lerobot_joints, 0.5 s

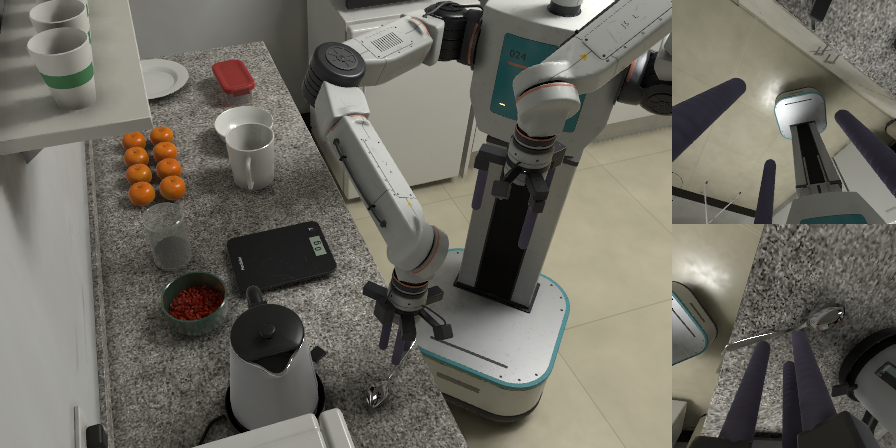R joints 98 21 68 77 70 81 96, 720 -67 58, 16 -2 -99, 88 45 14, 32. L joints 159 6 31 105 1 -71 57, 524 56 289, 0 0 -100, 0 -100 0, 116. Torso joints 759. Camera 1377 140 1027, -65 -33 -69, -45 89 0
{"right_j1.pos": 98.2, "right_j2.pos": 20.9, "right_j3.pos": 68.2, "right_j4.pos": 77.4, "right_j5.pos": 69.8, "right_j6.pos": 81.5, "right_j7.pos": 96.2, "right_grip.pos": 27, "left_j1.pos": 158.8, "left_j2.pos": 5.9, "left_j3.pos": 31.3, "left_j4.pos": 105.4, "left_j5.pos": 1.2, "left_j6.pos": -70.7, "left_j7.pos": 57.0, "left_grip.pos": 100, "t1.pos": 758.8}

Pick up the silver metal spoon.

{"right_j1.pos": 97.6, "right_j2.pos": 20.8, "right_j3.pos": 68.5, "right_j4.pos": 77.0, "right_j5.pos": 69.7, "right_j6.pos": 80.3, "right_j7.pos": 95.5, "right_grip.pos": 27, "left_j1.pos": 158.8, "left_j2.pos": 5.9, "left_j3.pos": 31.3, "left_j4.pos": 105.4, "left_j5.pos": 1.2, "left_j6.pos": -70.7, "left_j7.pos": 57.0, "left_grip.pos": 100, "t1.pos": 758.8}
